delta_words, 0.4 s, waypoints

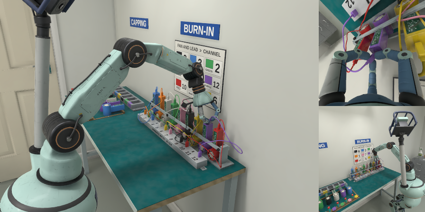R 235 511 1091, 33 91 -26, 56 4 83, 12, tips 0 -13 133, 14 8 132, -10 8 133. Base. Camera 683, 0 37 93, 100 1 0

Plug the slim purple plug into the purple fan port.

R left 2 down 2 near 1 close 12t500504498i496498497m505495497 B500500500
